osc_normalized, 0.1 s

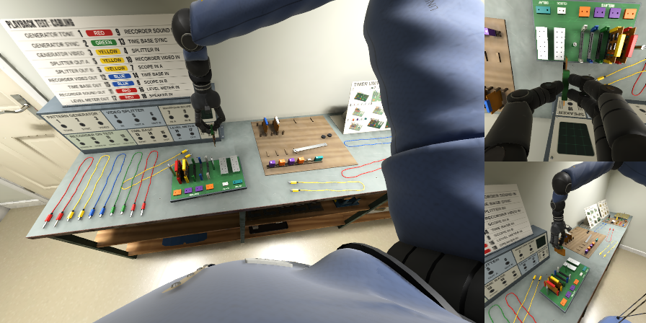R 711 56 233, 0 -1 -100, -6 100 -1, 5, tips 0 -14 175, 15 14 178, -15 14 178. Base. Head -7 52. Camera 133 -13 711, 61 -7 -79, -12 -99 0

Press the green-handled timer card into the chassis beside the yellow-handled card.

[-0.095, 0.124, 0.026, 0.000, 0.000, 0.000, 1.00, 0.000, 0.000, 0.000, 0.000, 0.000, 0.000, 0.000, 0.000, 0.000, 0.000, 0.000, 0.000, 0.000, 0.000]
